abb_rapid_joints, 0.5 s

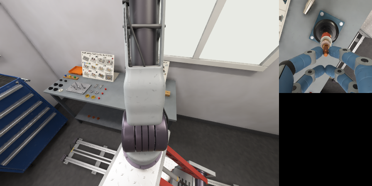R joints 64 25 121 1 33 168, 400 -416 1052, 1 -1 -100, -60 80 -1, 7, tips 18 -11 147, 18 12 147, -18 6 147, -18 -9 146. Torso joints 545. Base. Camera 160 117 1518, 28 -63 -72, -91 -41 0
MoveAbsJ [64.2,25.2,120.9,0.6,33.4,168.4], vmax, fine, tool0;
g_MoveTo 7.3;
Set_thumb [18.2,-10.8,147.1];
Set_index [18.4,12.5,147.0];
Set_middle [-18.4,5.6,146.6];
Set_ring [-18.4,-8.8,146.4];
Set_torso [545.1];
Set_base [0.0,0.0,0.0];

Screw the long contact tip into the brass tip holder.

MoveAbsJ [64.7,24.4,122.5,0.1,32.8,137.2], vmax, fine, tool0;
g_MoveTo 17.0;
Set_thumb [18.2,-16.1,146.9];
Set_index [18.4,16.5,146.8];
Set_middle [-18.4,15.0,146.4];
Set_ring [-18.4,-14.2,146.1];
Set_base [0.1,0.0,0.0];
